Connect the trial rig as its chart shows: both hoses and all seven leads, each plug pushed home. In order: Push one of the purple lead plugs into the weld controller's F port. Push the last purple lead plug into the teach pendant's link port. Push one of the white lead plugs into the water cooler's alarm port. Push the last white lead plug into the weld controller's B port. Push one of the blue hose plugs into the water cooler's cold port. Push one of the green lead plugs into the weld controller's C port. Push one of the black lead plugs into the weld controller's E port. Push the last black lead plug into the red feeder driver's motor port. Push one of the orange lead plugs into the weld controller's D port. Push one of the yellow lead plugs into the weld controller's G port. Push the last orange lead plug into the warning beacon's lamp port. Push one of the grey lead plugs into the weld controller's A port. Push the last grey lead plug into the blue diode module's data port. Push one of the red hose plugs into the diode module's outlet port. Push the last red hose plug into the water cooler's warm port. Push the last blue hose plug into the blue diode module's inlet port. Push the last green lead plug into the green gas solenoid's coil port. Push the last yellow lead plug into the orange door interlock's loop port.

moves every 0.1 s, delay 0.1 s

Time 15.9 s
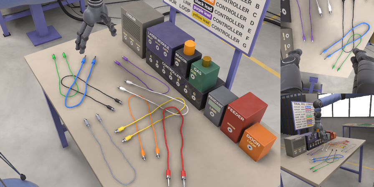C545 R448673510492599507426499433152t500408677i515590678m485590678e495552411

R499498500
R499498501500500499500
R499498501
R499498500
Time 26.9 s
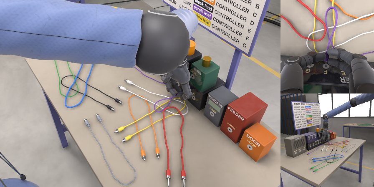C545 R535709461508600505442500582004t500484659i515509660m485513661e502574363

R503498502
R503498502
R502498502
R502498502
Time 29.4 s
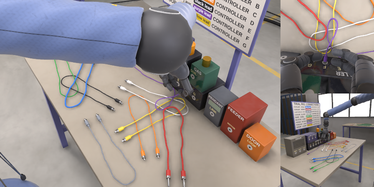C545 R529701458509599505435502576024t500475659i515522661m485523660e502569355

R453493519498479499500t500501500
R456496536497476499500
R462498545498475499500e500501544
R465498548499474498500e499498546
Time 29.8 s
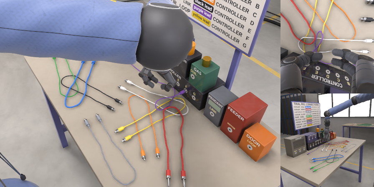C545 R510699468509599506413505550024t500476659i515522661m485523660e503569367

R466498547499474498500e497500546
R467498547499473498500e495502546
R466498548500472497500e494500545
R466498548500473497500e492501546
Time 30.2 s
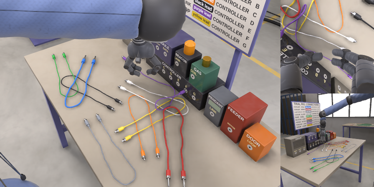C545 R497699487509599508402508516024t500476659i515523661m485523660e501568382

R466498548500473498500e491500543
R466498548501474498500e489498544
R467499547501476497500
R469500547501478498500
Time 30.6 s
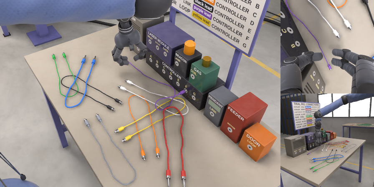C545 R481699511509599512405512470024t500476659i515523661m485523660e496567408

R474503547501479498500
R489510537502483499500
R503517526502488499500
R507521514501492499500
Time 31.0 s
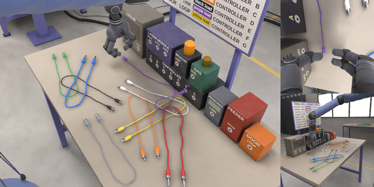C545 R473703529507599515418514444024t500476659i515523661m485523660e490570422

R505520505501495499500e495512507
R502515500e498508501
R500507500
R499502499
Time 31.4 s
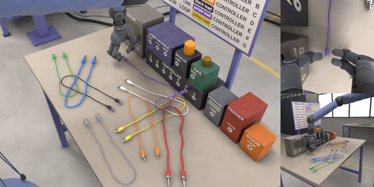C545 R475711532506598517423515439024t500476659i515523661m485523660e488573424

hold
hold
hold
R498500500
R498502500500499500500
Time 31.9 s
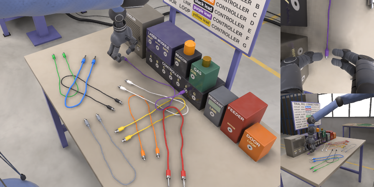C545 R475712532507598517422516439024t500476659i515523661m485523660e488573424

R499503499
R499503499
R499503500
R499503500
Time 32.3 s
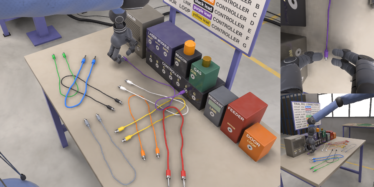C545 R475714532506598517423516438024t500476659i515523661m485523660e488575424

R499503500
R498503500
R498504500500499499500
R499503500
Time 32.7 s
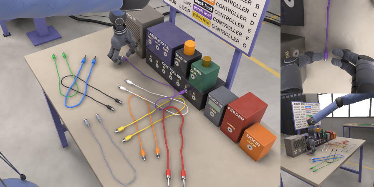C545 R475716532507598517423516438024t500476659i515523661m485523660e487576425

R499503500500500500500
R498503499
R498503499
R499503500
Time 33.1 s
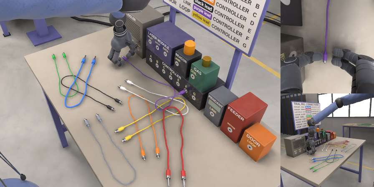C545 R475718532506598517423516438024t500476659i515523661m485523660e487577425

R499502500
hold
Ri500501500
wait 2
Rt500505500i500496501m500495500
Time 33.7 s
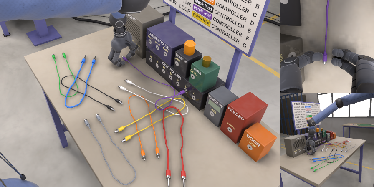C545 R475719532506598517423516438024t500476659i515522659m485523660e487578425

hold
Rt500504500i500496501m500495500
Rt500498500i500496501m500495500
Ri500495500m500495500
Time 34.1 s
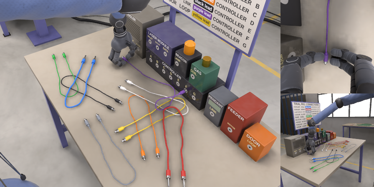C545 R475719532506598517423516438014t500480659i515517660m485517660e487578425

Ri500495500m500495500
Ri500495500m500495500
Ri500496501m500495500
Ri500496501m500495500
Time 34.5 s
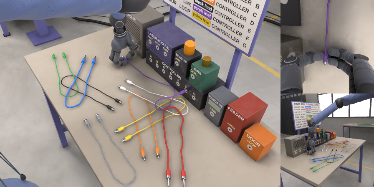C545 R475719532506598517423516438011t500478659i515511660m485511660e487578425

Rt500502499i500501500m500499499
Rt500506498i500498498m500498498
Rt500511496i500494497m500494497
Rt500513494i500491495m500491495
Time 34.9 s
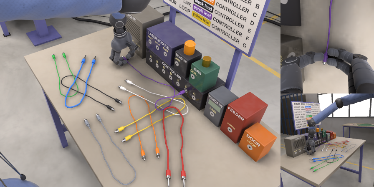C545 R475719532506598517423516438005t500481658i515508659m485510660e487578425

Rt500513493i500491496m500489494
R498499500t500513493m500488494
Ri500491495
Rt500514493
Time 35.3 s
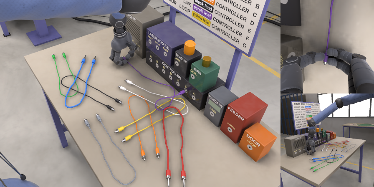C545 R475719532506598517423516438004t500482659i515507660m485510661e487578425

Ri500491495m500487494
hold
Rt500512493i500492495m500489494
Rt500506496i500500497m500497496
Rt500499500i500509500m500507499
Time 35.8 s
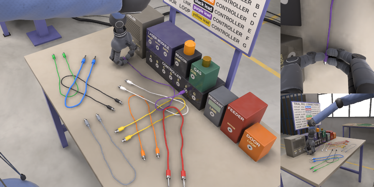C545 R475719532506598517423516438004t500482659i515508660m485510661e487578425

Rt500496501i500510500m500510499
Rt500494501i500511501m500510500
Rt500495501m500505500
Rt500499499i500506501
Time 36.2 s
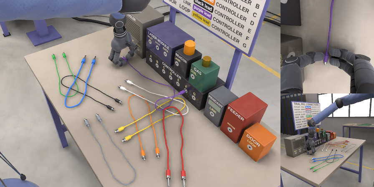C545 R475719532506598517423516438018t500478659i515517659m485520660e487578425

Ri500505501
R499499500t500501500i500504502
R500499501i500504502
R500499501
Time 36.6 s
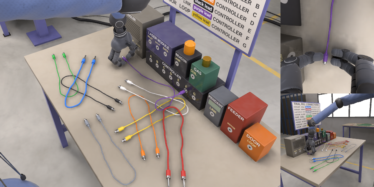C545 R475719532506598517423516438020t500478659i515520659m485520660e487578425

R501499501i500503502
R501500501i500502502
R500500501500500499500i500501502
hold
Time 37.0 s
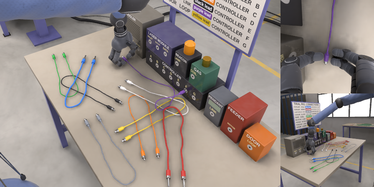C545 R476719533507598516424516437021t500478659i515522660m485520660e486578426

Ri500500502
R500500500500500500500
Ri500500502
Ri500500502
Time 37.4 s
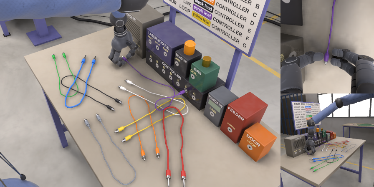C545 R476719533506599516424515437020t500478659i515521660m485520660e486578427

Rt500505500i500495501m500495500
Ri500495500
Rt500504500i500495500m500495500
Rt500503500i500495500m500495500
Rt500503500i500495500m500495500
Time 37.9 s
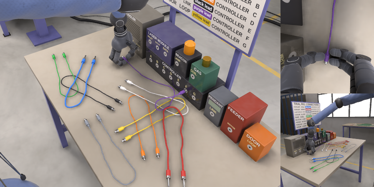C545 R476719533506599516424515437010t500483659i515515660m485515660e486578426

R499499499t500498499i500495500m500495500
Rt500497500i500495501m500501500
Ri500495500m500501500
Ri500495500
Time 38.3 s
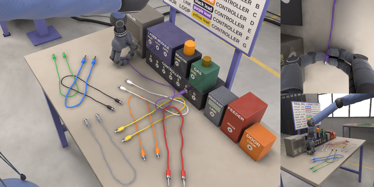C545 R476719533507598516424515437007t500482659i515510660m485512660e486578426

Rt500503499i500499499m500498499
Rt500505498i500499499m500496499
hold
Ri500498499m500497499
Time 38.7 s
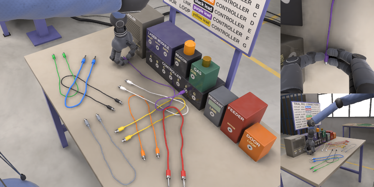C545 R476719533507598516424515437005t500483659i515508660m485512660e486578426

R499496500
R499491500t500504498
R499483497500501500500i500497498m500497498
R499476493500503500500
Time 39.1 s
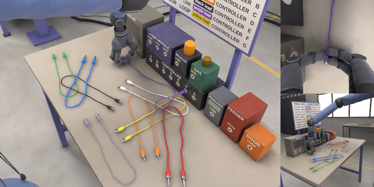C545 R476717533507598516423515438005t500483659i515509660m485512660e487576425

R500472485500505500500t500505498i500496498m500496498
R501470474499507501500m500495498e512484478
R502469463499510501500t500506497e515482469
R503468454499513501500i500495497m500494497e517482460
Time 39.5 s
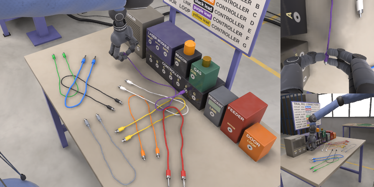C545 R477705524508598516418515445004t500483659i515509660m485512660e493568413

R505471449499515502500t500507497i500494497
R509474447499517502500
R514480445498518502500t500508496m500493497
R519486446498519503500e510492452
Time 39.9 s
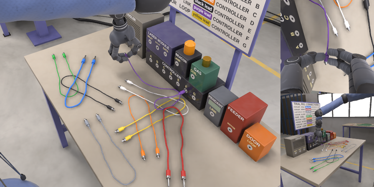C545 R481693501510599513407514466004t500484659i515508660m485512661e500562391

R523491446499520503500t500509495i500492496m500492496
R525494446499520502500
R527496446499520502500t500510494m500491495
R527497447499520502500e501501452
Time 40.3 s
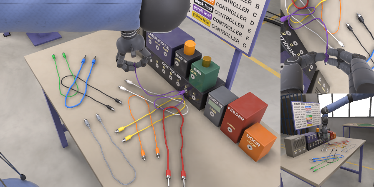C545 R492689477510599510401510496004t500484659i515508661m485512661e503561367

R528497447499521502500t500511494i500491495m500490495e500498450
R527497447500521502500e497498450
R528496448500521502500t500512493i500490494m500489494e495501452
R533493451500521502500e494497454
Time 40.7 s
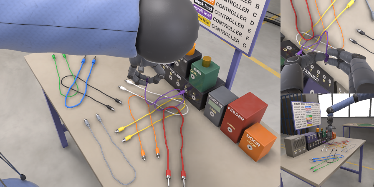C545 R505688453509599507404507528004t500484659i515508661m485512661e502560345

R536494455500520502500t500513493i500489494m500488494e493500459
R544488463501519501500e494497470
R548492472501518501500t500514492i500489493m500487493
R551501478501517501500
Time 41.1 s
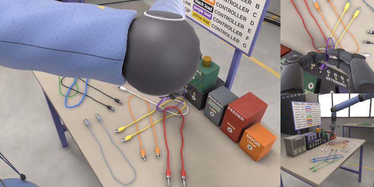C545 R524686434508600506417503556003t500484659i515508661m485512661e499559330

R548514482500516501500
R540530483500515501500
R532537485501513500500e502515511
R526535489501511499500
